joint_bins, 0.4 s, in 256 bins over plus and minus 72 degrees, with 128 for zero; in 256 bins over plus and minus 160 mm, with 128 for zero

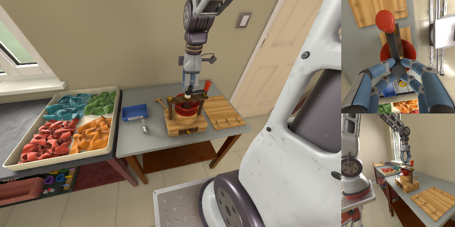R joints 0 8 116 0 55 -170, 730 -1 275, 0 0 -100, -99 17 0, 11, tips 19 -13 146, 18 13 146, -18 10 145, -18 -10 146. Torso joints 372. Camera 304 174 583, 67 -14 -73, -21 -98 0

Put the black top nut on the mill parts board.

128 126 123 127 135 133 0 128 126 129 128 132 129 128 133 130 128 124 130 128
